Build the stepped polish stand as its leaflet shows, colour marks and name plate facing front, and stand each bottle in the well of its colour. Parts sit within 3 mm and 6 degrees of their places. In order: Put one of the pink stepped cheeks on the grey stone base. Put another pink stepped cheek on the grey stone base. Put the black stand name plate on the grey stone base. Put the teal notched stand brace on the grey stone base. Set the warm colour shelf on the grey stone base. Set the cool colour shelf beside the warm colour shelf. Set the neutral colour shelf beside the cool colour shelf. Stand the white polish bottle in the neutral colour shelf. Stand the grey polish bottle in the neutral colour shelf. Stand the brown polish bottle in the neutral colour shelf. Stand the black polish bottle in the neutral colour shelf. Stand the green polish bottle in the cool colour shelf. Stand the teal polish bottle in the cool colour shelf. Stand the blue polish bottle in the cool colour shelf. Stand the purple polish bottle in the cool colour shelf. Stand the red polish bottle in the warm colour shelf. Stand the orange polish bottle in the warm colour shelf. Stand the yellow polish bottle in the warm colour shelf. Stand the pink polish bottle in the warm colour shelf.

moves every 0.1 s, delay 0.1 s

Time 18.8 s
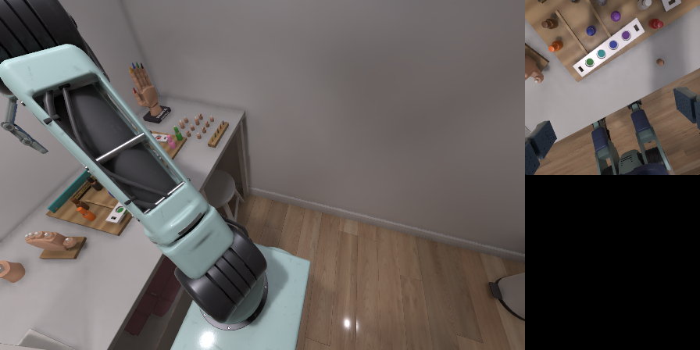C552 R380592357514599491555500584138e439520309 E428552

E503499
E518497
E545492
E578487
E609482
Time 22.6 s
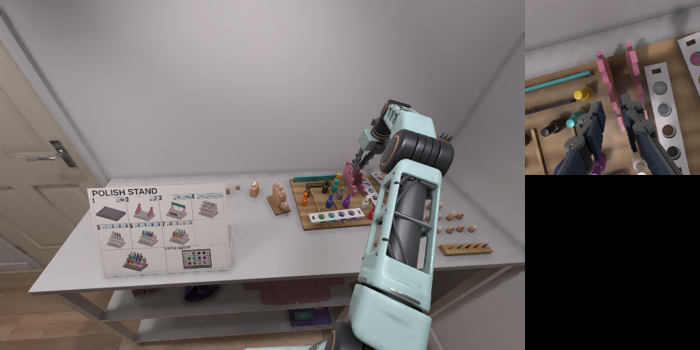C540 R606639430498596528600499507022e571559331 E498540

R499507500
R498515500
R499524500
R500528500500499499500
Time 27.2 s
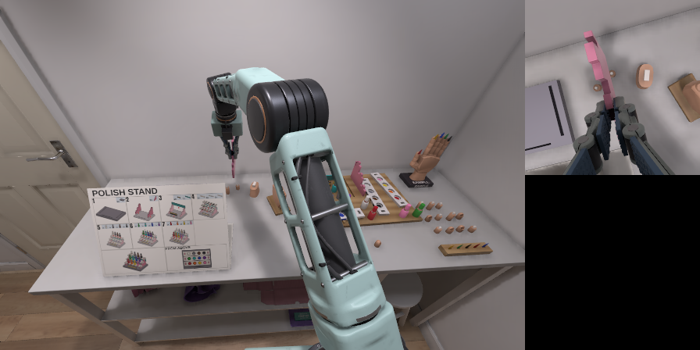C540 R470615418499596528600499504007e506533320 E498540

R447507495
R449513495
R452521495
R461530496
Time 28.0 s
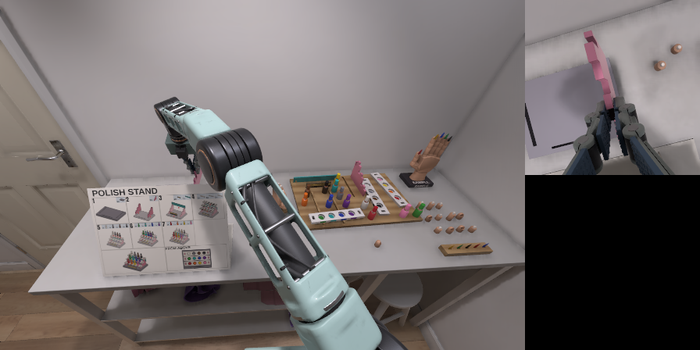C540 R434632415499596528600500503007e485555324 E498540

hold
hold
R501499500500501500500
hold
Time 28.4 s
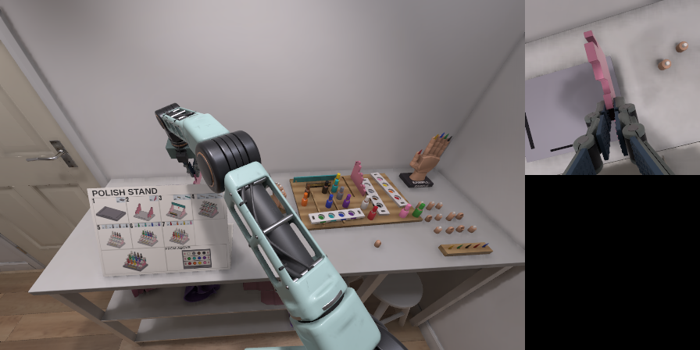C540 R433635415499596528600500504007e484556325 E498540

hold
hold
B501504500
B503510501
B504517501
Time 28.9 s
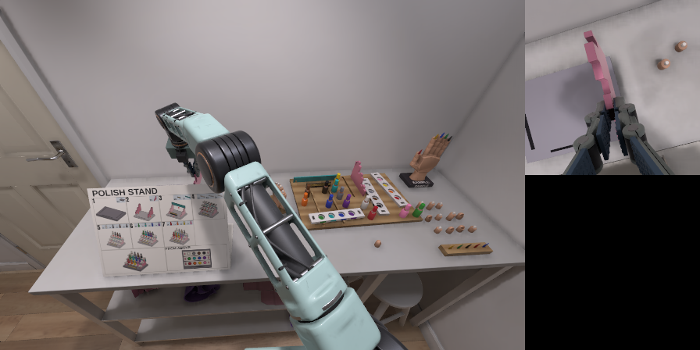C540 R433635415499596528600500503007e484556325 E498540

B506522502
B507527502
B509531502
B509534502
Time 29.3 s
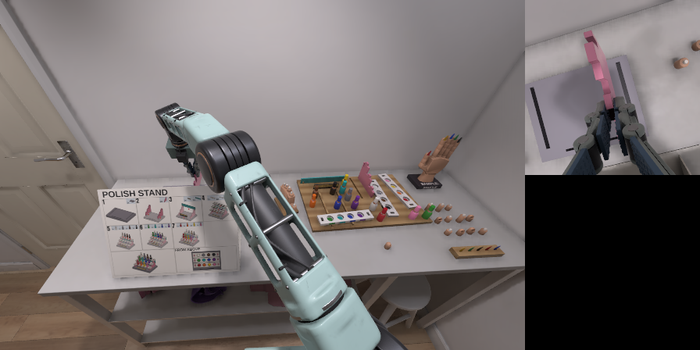C540 R433635415499596528600500503007e484556325 E498540

B509534503
B509533503
B508531502
B507527502
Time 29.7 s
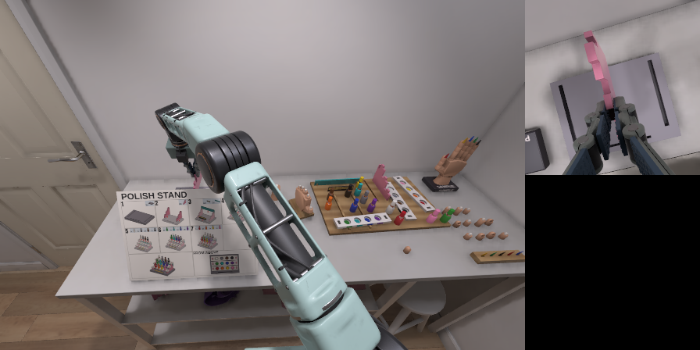C540 R433635415499596528600500503007e484556325 E498540

B506522502
B505517501
B503510501
hold
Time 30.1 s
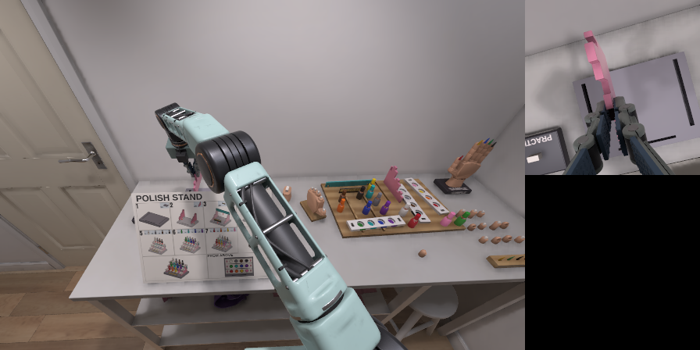C540 R433635415499596528600500503007e485556325 E498540

hold
hold
hold
hold
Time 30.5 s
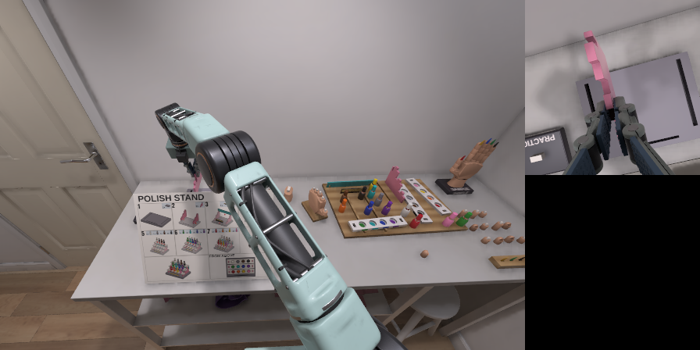C540 R433635415499596528600500503007e484556325 E498540

hold
R495503496
R489507490
R481512484
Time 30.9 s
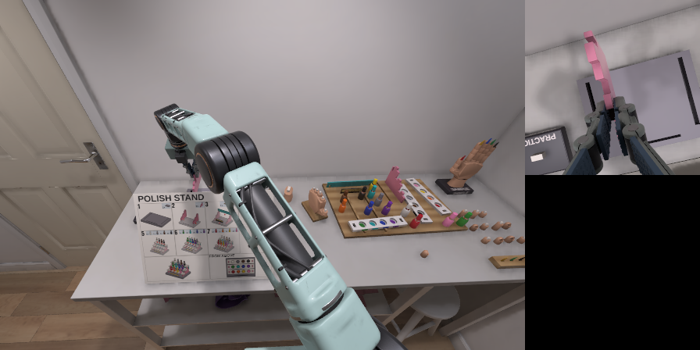C540 R432636414499596528600500503007e484556325 E498540

R477515481
R479521482501500499500
R484523486
R491520492
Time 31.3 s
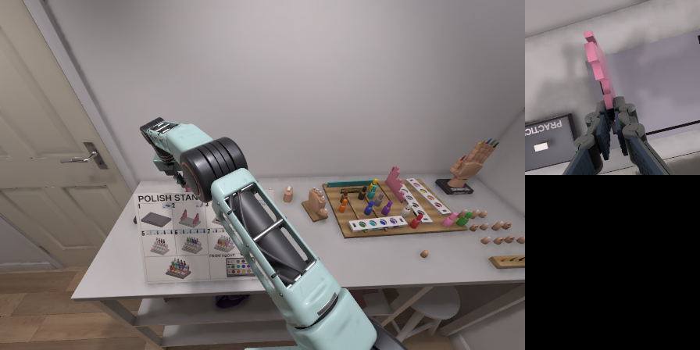C540 R423644407500596528600499503007e479557321 E498540

R497515497
hold
R500502500
R500499500
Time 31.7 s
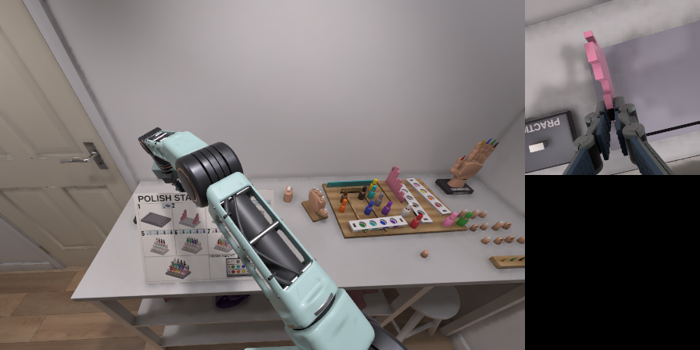C540 R421649405500596529600499503007e477560321 E498540

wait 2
R498500501
R496501502
R495502503500500499500
R496502503
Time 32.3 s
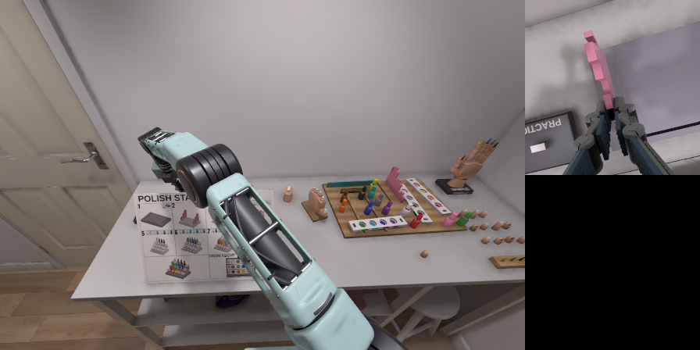C540 R421650406500596528600499503007e476561321 E498540

R498504502
R499504501
R500505501
R500505500
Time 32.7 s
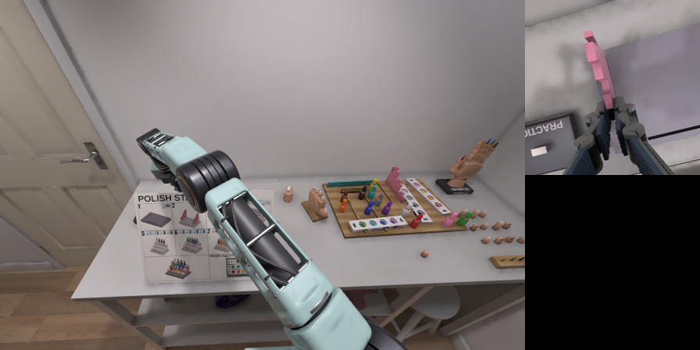C540 R419651407501596528600499503007e475565322 E498540

R500504500
R500503500
R500502500
R500502500
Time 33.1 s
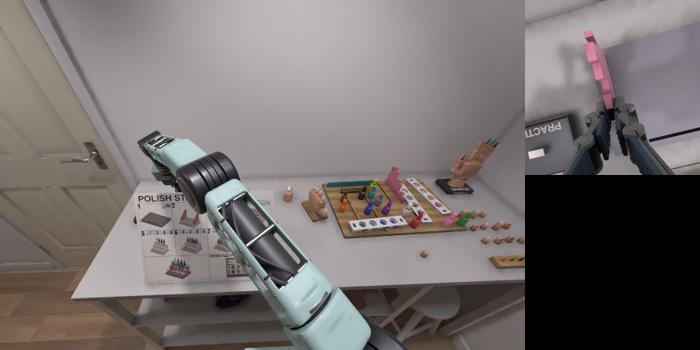C540 R419653407501596528600499503007e475566322 E498540

R500503500
R500503500
R500504500
R500504500
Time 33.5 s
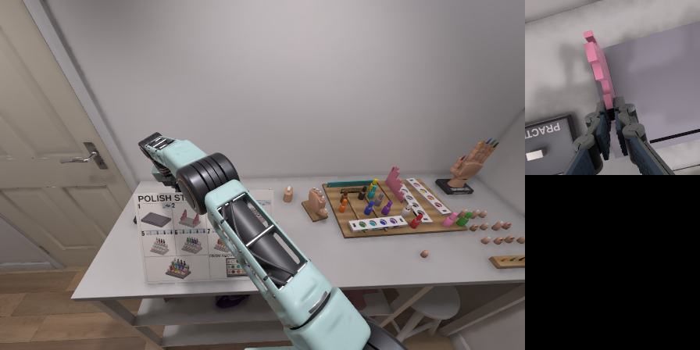C540 R419654407501596528600499503007e475566322 E498540

R500504500
R500504500
R500504500
R500504500
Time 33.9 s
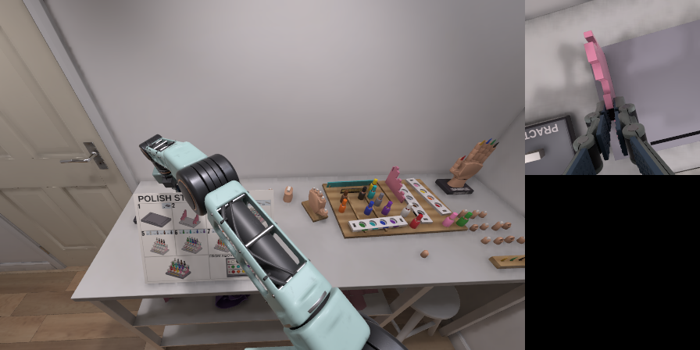C540 R419656407501596528600499503007e474567322 E498540

hold
R500501500
hold
hold
R500501500500500500510
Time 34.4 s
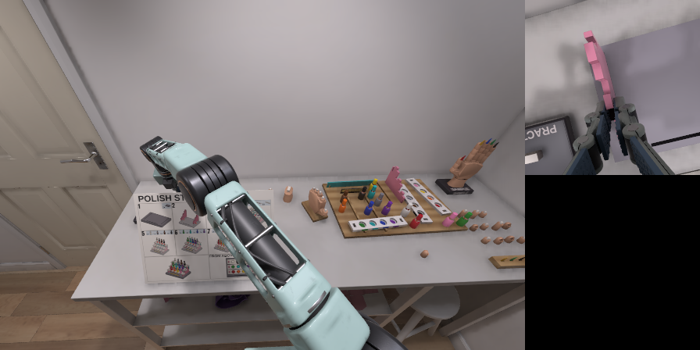C540 R419657407500596529600499503007e474568323 E498540

hold
R500500500
hold
hold
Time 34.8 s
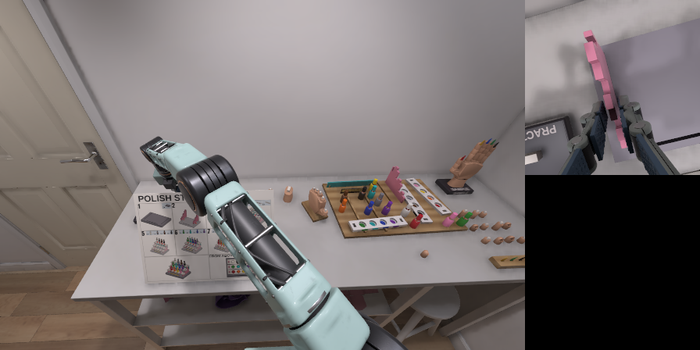C540 R419658407501596529600499503017e474568322 E498540

hold
hold
hold
hold
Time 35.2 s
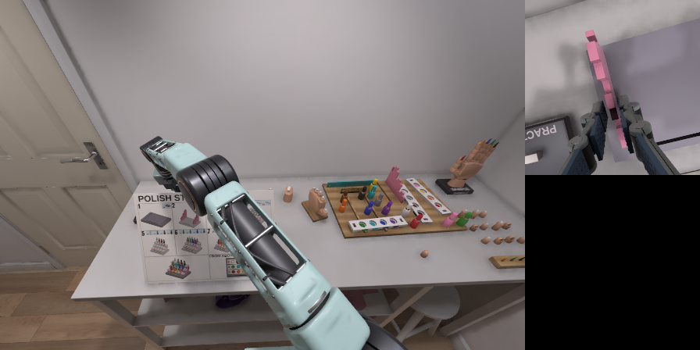C540 R419658407500596529600499503017e474568322 E498540

hold
hold
hold
hold
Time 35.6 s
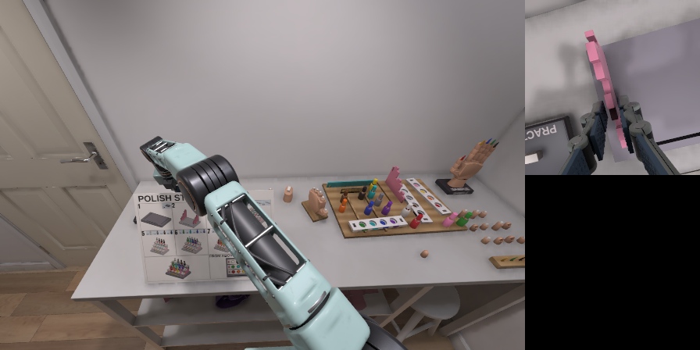C540 R419658407500596529600499503017e474568322 E498540

R500490500
R501478500
R504469502
R510468504500500500506
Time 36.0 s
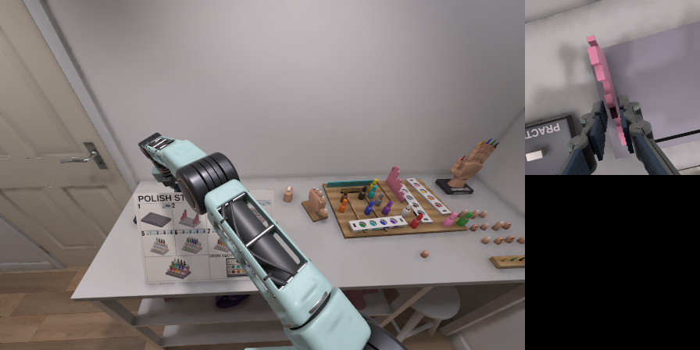C540 R419653407500596529600499503017e475565322 E498540

R523469509
R537473513
R546479517
R548485517
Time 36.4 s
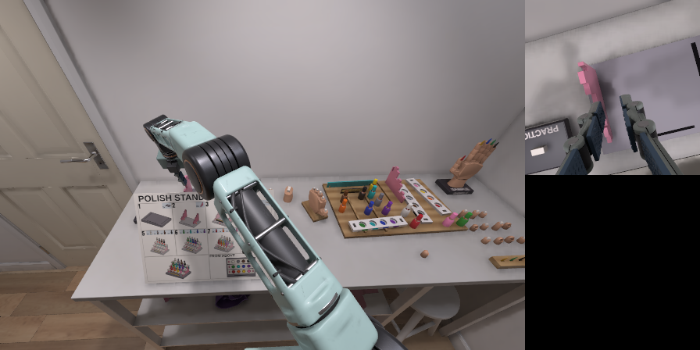C540 R429640410500596529600499503023e481555322 E498540

R549489516499499500500
R551490516
R551492515
R551494514
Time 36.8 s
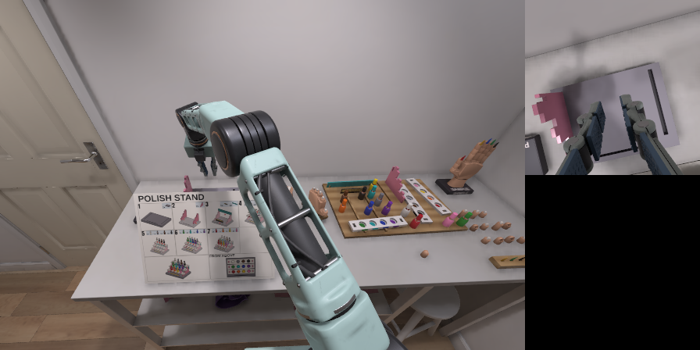C540 R451634417500596528600499504023e494545324 E498540

R552495513
R552495513
R552496511
R553496510
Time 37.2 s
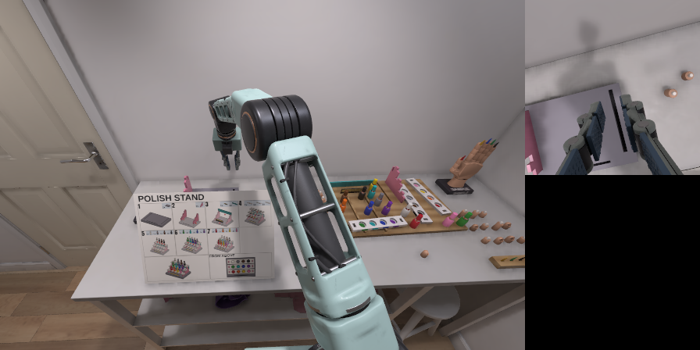C540 R474632423500596528600499504023e505539325 E498540

R553497509500499499500
R553497508
R553498507
R553498506500500500500
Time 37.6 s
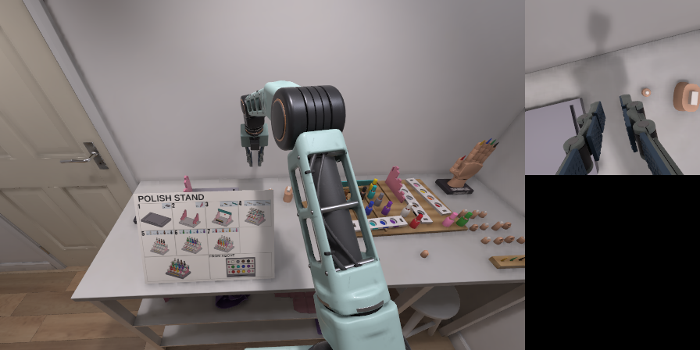C540 R497631426500596528600499504023e517536326 E498540

R554498505
R555498504
R553498503500499500500
R553498502
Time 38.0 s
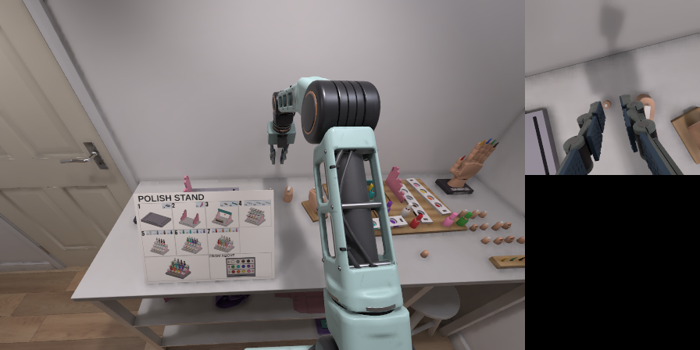C540 R521630428500596528600499505023e529534326 E498540

R555498501
R555498500
R554499498
R553499498
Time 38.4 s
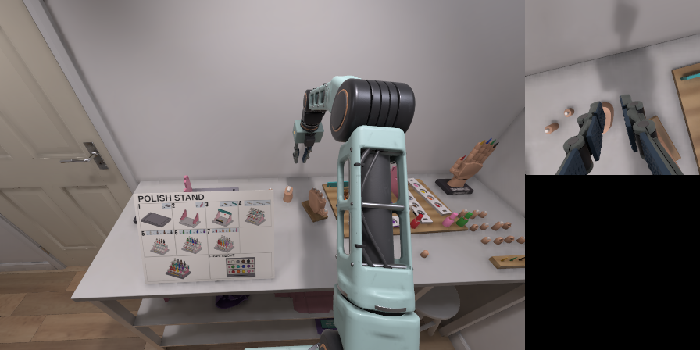C540 R545629428500596528600499505023e540534325 E498540

R553498497
R554498496
R554499494500499500500
R555499493
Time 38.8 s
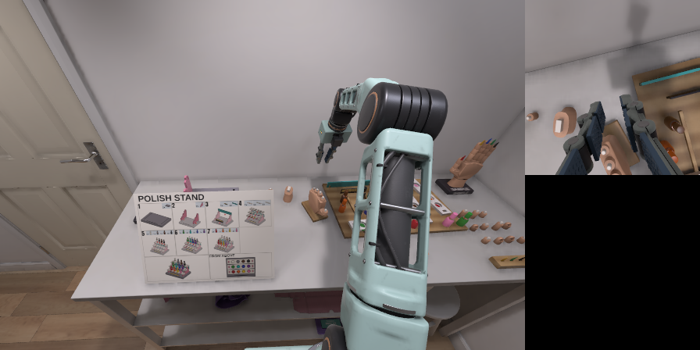C540 R568628426499596528600499505023e551536324 E498540

R554499493
R553498492
R551499491
R547500491
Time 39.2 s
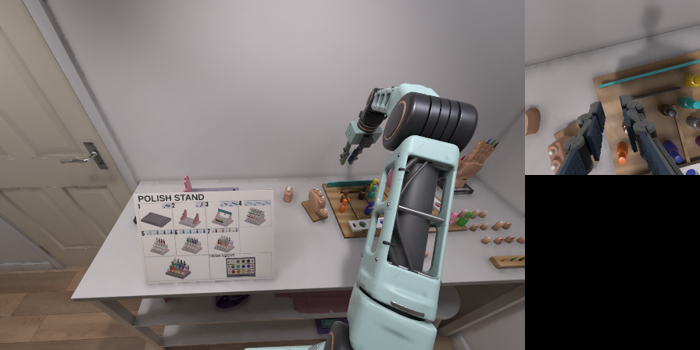C540 R592628423499596527600499507023e563540323 E498540

R536502493
R523503495
R510502497
hold
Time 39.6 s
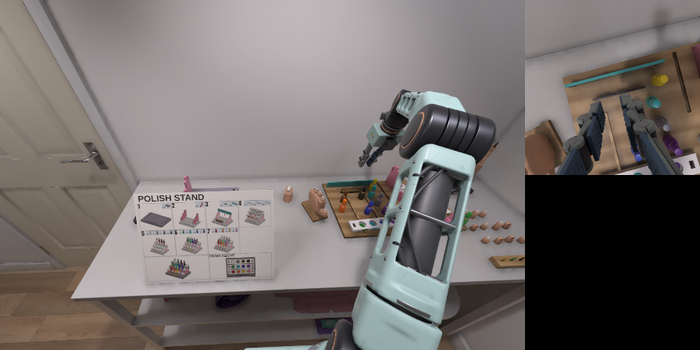C540 R607628419499596527600499507023e571544322 E498540

R500500500
hold
hold
B500496500
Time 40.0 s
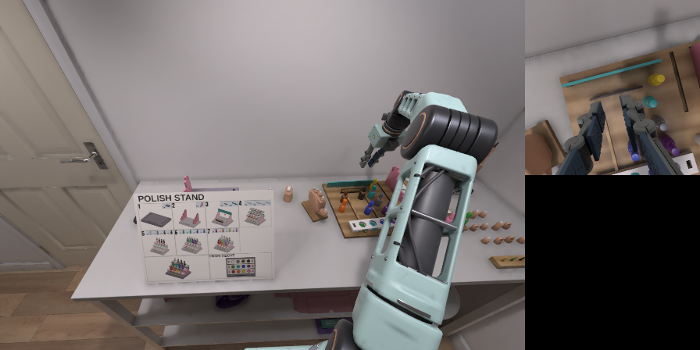C540 R608628419499596527600499506023e571544322 E498540

B500490500
B500484500
B500478500
B500473499
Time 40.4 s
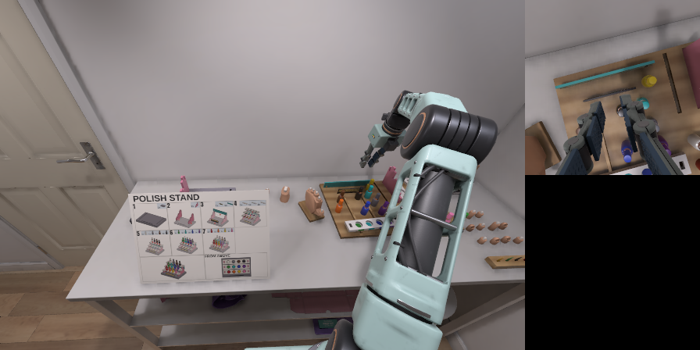C540 R608628419500596527600499506023e570544322 E498540

B500469499
B500467499
B500466500
B500466500
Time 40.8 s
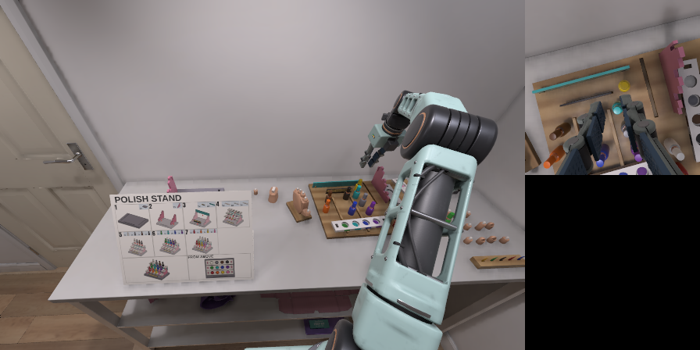C540 R608628419499596527600499506023e569544322 E498540

B501468500
B501471499
B500475499
B500480500
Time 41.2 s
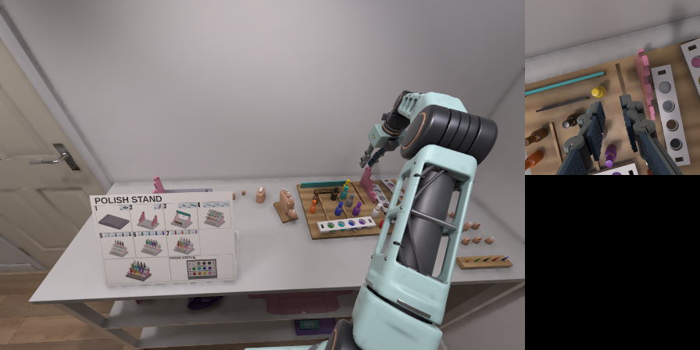C540 R608629419499596527600499506023e569544322 E498540

B500485500
B500492500
hold
hold
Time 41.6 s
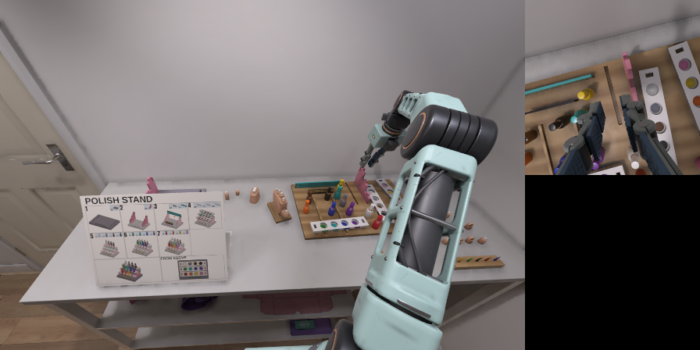C540 R608629419499596527600499506023e570544322 E498540

hold
hold
hold
hold
R508504500
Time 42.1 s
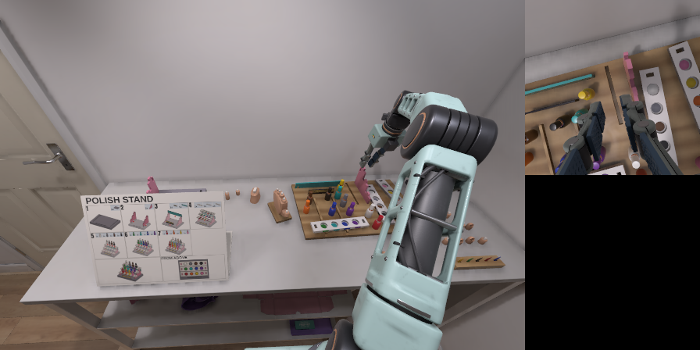C540 R608628419499596527600499506023e571544322 E498540

R516509501
R522516501
R521520501
R515520501
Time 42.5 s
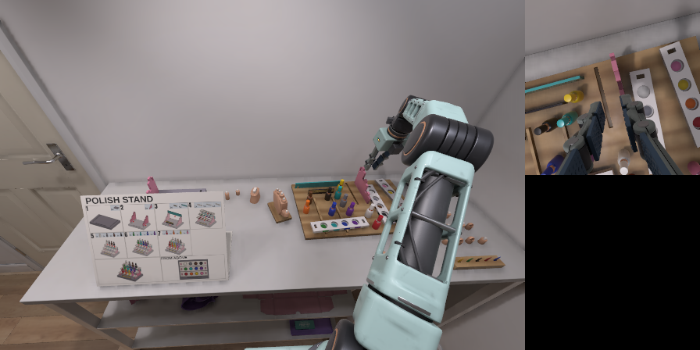C540 R615633419499596527600499507023e574549324 E498540

R507517501
R501509500
hold
R500500500
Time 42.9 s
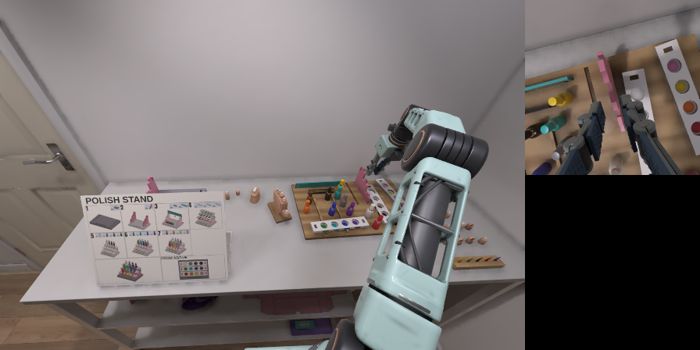C540 R618639419499596527600499507023e577554325 E498540

hold
R500501500
R499507500
R499514500
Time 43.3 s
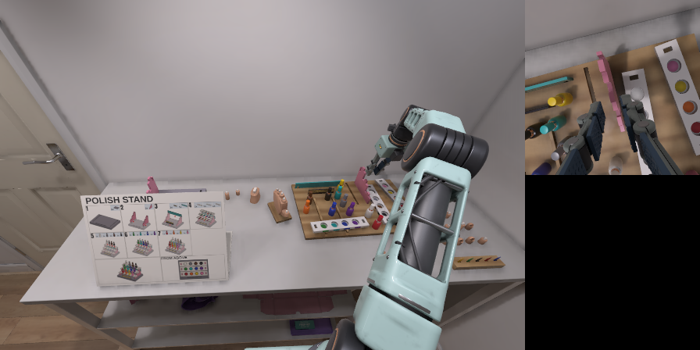C540 R618640419499596527600499507023e577553325 E498540

R500523500
R500527500
R500529500
R500527500
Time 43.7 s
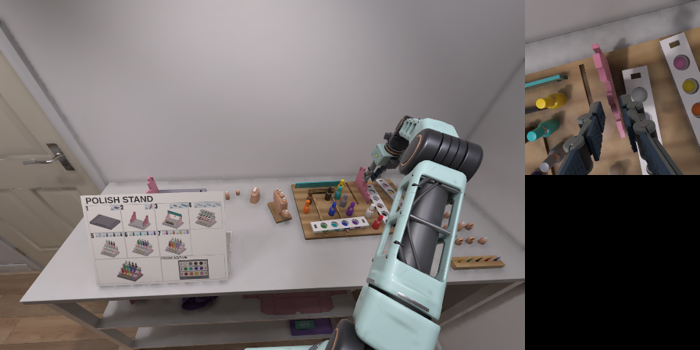C540 R618650419499596527600499507023e578557326 E498540

R500521500
R500515500500500500477
R500508500
hold
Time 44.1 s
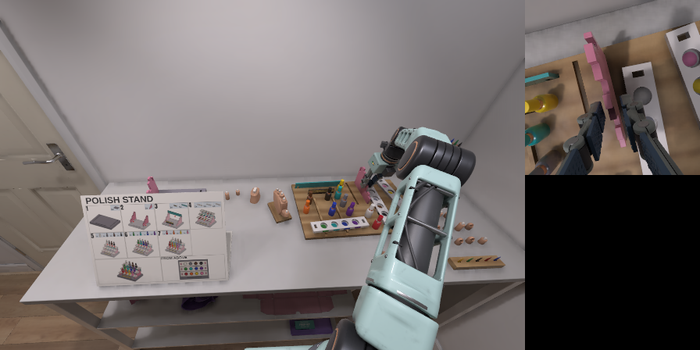C540 R618658419499596527600499507021e579561327 E498540

hold
R500500500
hold
hold
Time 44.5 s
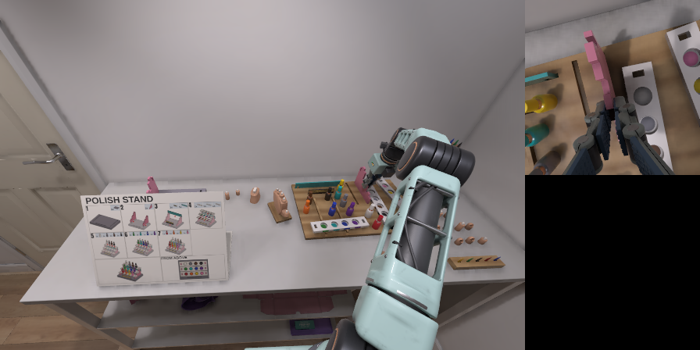C540 R618659419499596527600499507007e579561328 E498540

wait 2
R500493500
R499485500
R494474500
R487467499
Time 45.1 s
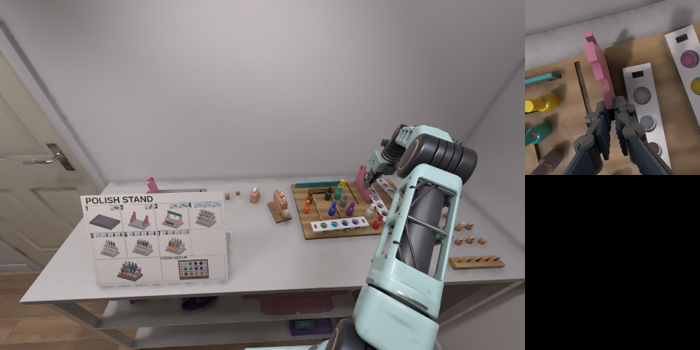C540 R617654419499596527600499507007e578560327 E498540

R474464498
R463466496
R455473496
R451478496
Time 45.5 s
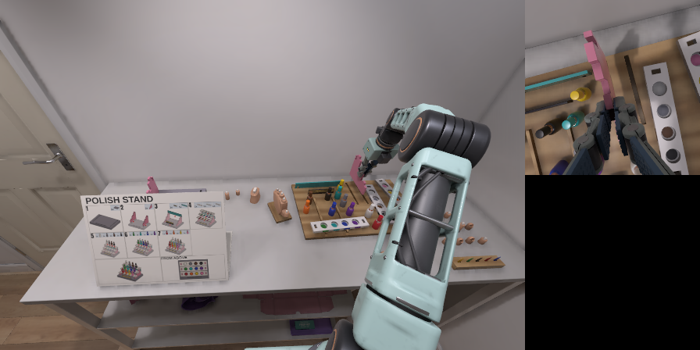C540 R605640418500596528600498506007e572547324 E498540

R450482495
R449483495500500501500
R449484495
R448484495
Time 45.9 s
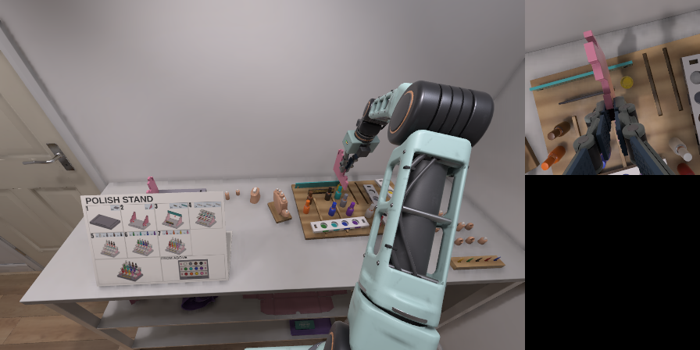C540 R583632417499596528600499506007e560534319 E498540

R448485495
R448485495
R448486495500501500500
R448486495
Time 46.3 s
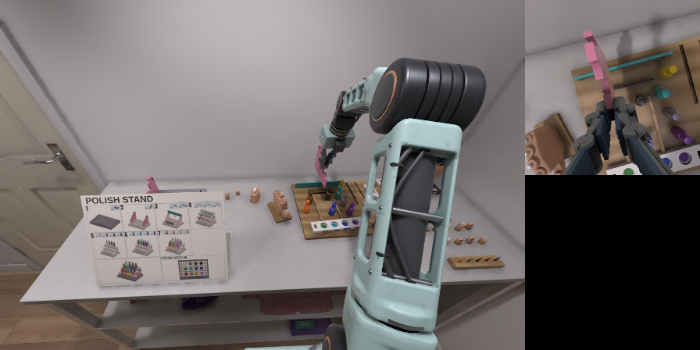C540 R560625415499596528600499506007e548526315 E498540

R448488495
R448489495
R447491495
R447492495
